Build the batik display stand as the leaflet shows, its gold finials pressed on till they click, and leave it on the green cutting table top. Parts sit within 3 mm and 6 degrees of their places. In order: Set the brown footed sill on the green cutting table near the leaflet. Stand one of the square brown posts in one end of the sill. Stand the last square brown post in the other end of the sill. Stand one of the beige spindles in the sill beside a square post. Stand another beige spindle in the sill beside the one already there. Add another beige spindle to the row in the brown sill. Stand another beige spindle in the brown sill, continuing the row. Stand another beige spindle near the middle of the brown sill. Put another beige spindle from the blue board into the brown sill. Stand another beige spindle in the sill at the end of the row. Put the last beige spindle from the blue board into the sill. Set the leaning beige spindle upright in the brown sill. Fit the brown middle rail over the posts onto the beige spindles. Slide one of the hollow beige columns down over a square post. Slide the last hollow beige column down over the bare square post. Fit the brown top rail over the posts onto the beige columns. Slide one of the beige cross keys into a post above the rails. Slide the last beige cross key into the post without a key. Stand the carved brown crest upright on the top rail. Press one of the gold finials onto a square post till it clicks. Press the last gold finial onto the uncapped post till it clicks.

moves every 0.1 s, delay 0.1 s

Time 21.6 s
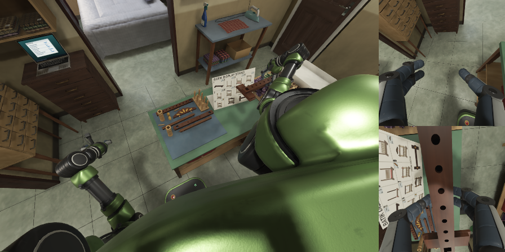C561 R627653420502600496546496412033t500475644i512525646m488525646e587607334 L372661305442568544577530556067t500542646i512458647m488458647e445655214 E474561

R499529498t500532486i500471488m500471488e500526501 L499531498e500528500
R499526498e501526501 L499528498e499528501
R499524498e501526501 L499526498e499528501
R499524498e501526501 L499527499e499528501
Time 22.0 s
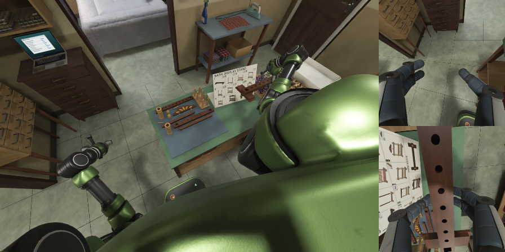C561 R627654420502600496546496412033t500475644i512525646m488525646e587607334 L372663305442568544577530556067t500542646i512458647m488458647e445655213 E474561

R499525498e501526501 L499528499e499528501
R499526498e501526501 L499529499e500528500
R500525498e501525501 L500527498e499528500
R500525498e501526501 L500528498e500528500
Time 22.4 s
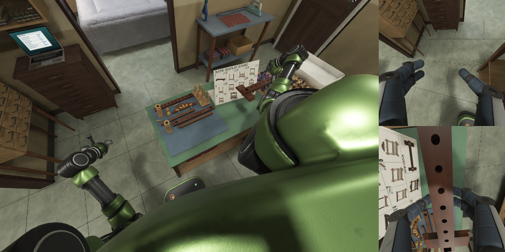C561 R627654420502600496546496412033t500475644i512525646m488525646e587607334 L372663305442568544577530556067t500542646i512458647m488458647e445655213 E474561

R500524498e501526501 L500527498e499528501
R499525498e500526501 L499529498e499528500
R499525498e500526501 L499527498e499528501
R499524498e500526501 L499527498e499528501
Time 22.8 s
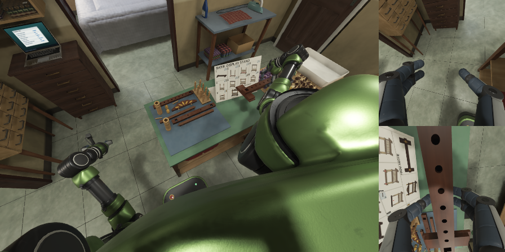C561 R627654420502600496546496412033t500475644i512525646m488525646e587607334 L372663305442568544577530556067t500542646i512458647m488458647e445655213 E474561

R499524498e501526501 L499526498e499528501
R499525498e501526501 L499527499e499528501
R499525498e501525501 L499527499e499528501
R499524498e501525501 L500527499e499528501
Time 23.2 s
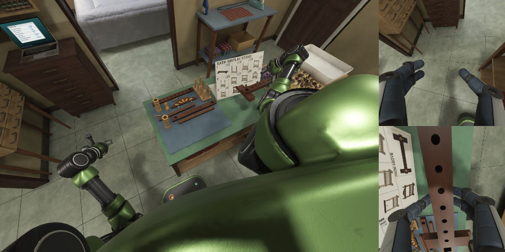C561 R627654419502600496546496412033t500475644i512525646m488525646e587607334 L372662305442568544577530556067t500542646i512458647m488458647e445655213 E474561

R499524498e501526501 L500528498e500528500
R499524498e501526501 L500527498e499528501
R499525498e501526501 L499528498e500528500
R499525498e501525501 L499528498e499528501
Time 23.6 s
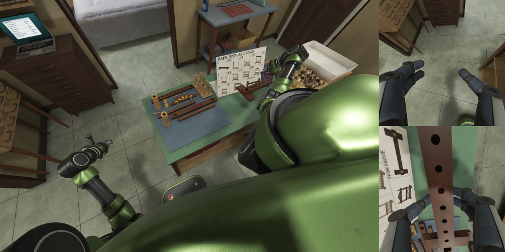C561 R627654419502600496546496412033t500475644i512525646m488525646e587607334 L372663305442568544577530556067t500542646i512458647m488458647e445655213 E474561

R499525499e501525501 L499528499e499528500
R499525499e501525501 L499528499e499528500
R499525499e501525501 L500527499e499528501
R499524498e501526501 L500526498e499528501
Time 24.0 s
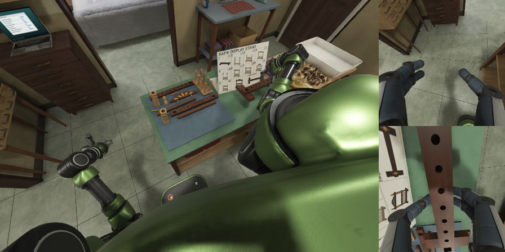C561 R627654420502600496546496412033t500475644i512525646m488525646e587607334 L372663305442568544577530556067t500542646i512458647m488458647e445655213 E474561

R500524498e501526501 L500526498e499528501
R500525498e501526501 L499527498e499528501
R500524498e501526501 L499527499e499528501
R499525499e501526501 L499528499e499528501
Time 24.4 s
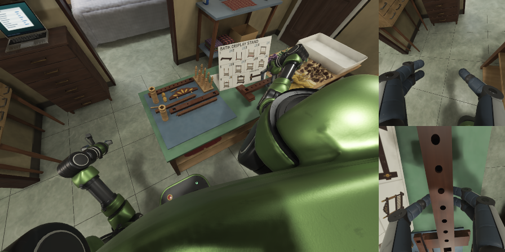C561 R627654420502600496546496412033t500475644i512525646m488525646e587607334 L372662305442568544577530556067t500542646i512458647m488458647e445655213 E474561

R499525499e500526501 L499528499e499528501
R499524499e500526501 L500527498e499528501
R499521498e501526501 L500523498e498528502
R499516498e501523501 L500519498e498526503
